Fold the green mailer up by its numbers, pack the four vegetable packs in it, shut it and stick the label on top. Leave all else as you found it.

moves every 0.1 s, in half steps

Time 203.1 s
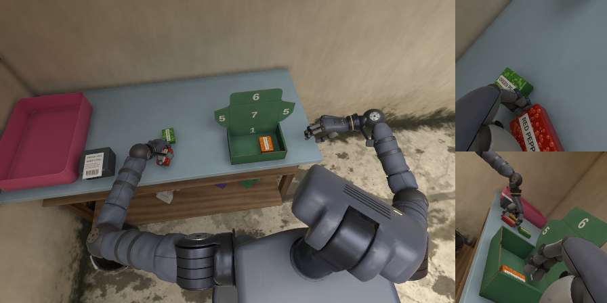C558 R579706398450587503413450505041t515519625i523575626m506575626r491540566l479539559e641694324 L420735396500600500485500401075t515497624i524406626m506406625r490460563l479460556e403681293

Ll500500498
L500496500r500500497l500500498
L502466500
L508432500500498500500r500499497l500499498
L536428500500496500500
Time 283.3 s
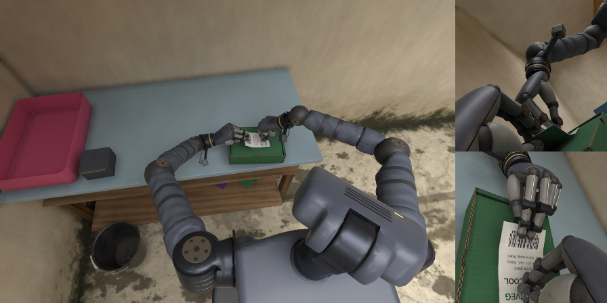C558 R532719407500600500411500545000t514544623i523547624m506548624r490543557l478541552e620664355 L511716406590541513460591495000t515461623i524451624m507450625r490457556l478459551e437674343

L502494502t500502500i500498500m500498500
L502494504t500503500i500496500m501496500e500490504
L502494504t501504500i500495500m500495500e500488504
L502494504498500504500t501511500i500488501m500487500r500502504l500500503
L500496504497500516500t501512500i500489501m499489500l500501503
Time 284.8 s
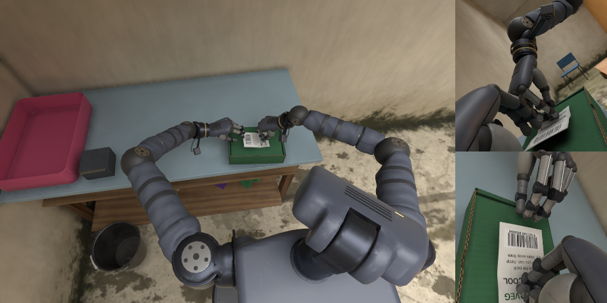C558 R531719407500600500411500545000t515545623i524547624m506548624r490543556l478542551e620664355 L503713405566574510427567490024t515474624i524435625m507435625r490459566l478460559e427652341

L448498500500502500500t500498500e479506483
L468500501500502500500e487504489
L490502502
hold
hold
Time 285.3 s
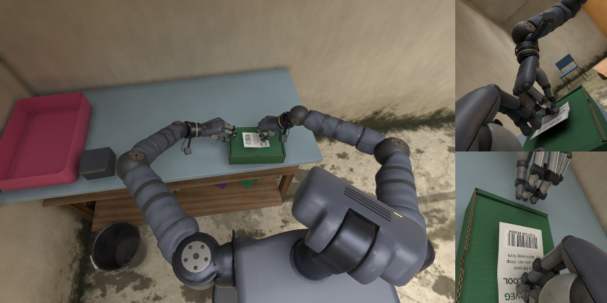C558 R531719407500600500411500545000t515546623i524547624m506548624r490543556l478542551e620664355 L494712405567574509427567491021t515471624i524435625m507435625r490459566l479461560e424653339

hold
hold
L502502504
L504504506
hold
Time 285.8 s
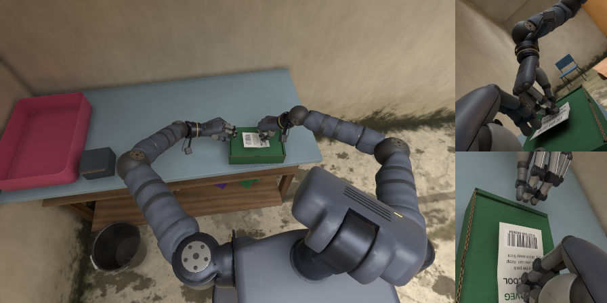C558 R531719407500600500411500545000t515546623i524547624m506548624r490543556l478542551e620664355 L495713405567574509426567491021t515471624i524435625m507435625r490459566l479461560e425653339

hold
hold
R506524498 L510516504t500495500i500504500m500505500
R506522498 L520528503
R506520498 L518534503t500495500m500505500
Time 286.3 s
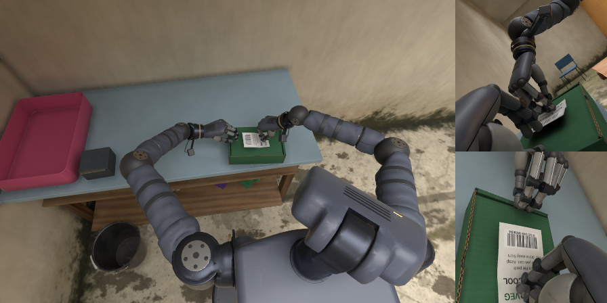C558 R531719407500600500411500545000t515546623i524547624m506548624r490543556l478542551e620664355 L497716405567574509427567491013t515467624i524439625m507439625r490459566l479461560e426655340

R506518498 L510530504t500495500i500504500m500505500
R506516498 L502530502t500497500i500504500m500505500
R502514498 L502532502t499500501i500504500m500505500
R488514499e488498505 Lt499503502i500504500m500505500
R472514497e476496509 L504518500i500504500m500505500
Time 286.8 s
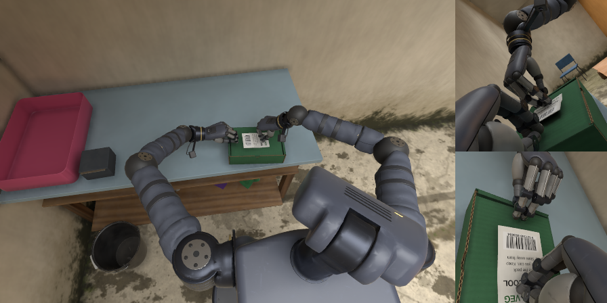C558 R530719407501600500411501545000t515546623i523546624m506548624r490543556l478542551e619664356 L498720406567574509427568491000t516451621i524442626m507445626r490459566l479461560e428659341

R462514496 Lt499507504i500506500
R458514498 Lt499506504i499507500
R458512498 Lt499507503i499504499m499505498
R458514498 Lt500496498i497510496m499510495r500500499l500499498
R460512500 Lt501488494i496515494m498514493r500500497l500500497
